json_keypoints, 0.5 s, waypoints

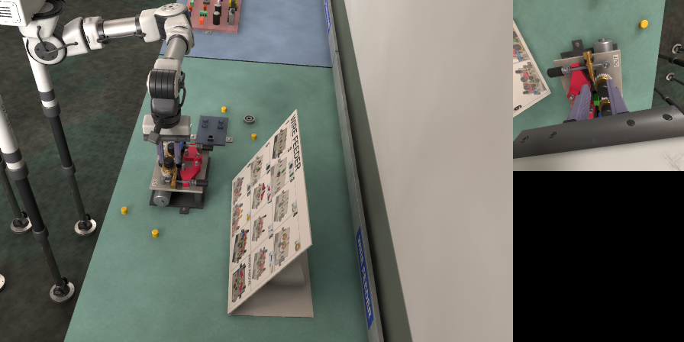R 629 -319 131, 0 -1 -100, -100 -8 0, 28. Base. Camera 832 -1269 1016, 2 72 -69, 100 4 7
{"arm": {"points": [628.6, -318.2, 251.2, 653.0, -317.4, 131.2, 605.1, -321.0, 131.1]}, "base": [0.0, 0.0, 0.000]}

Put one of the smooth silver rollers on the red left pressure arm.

{"arm": {"points": [581.8, -124.5, 234.9, 614.5, -110.2, 114.9, 550.1, -140.9, 114.9]}}
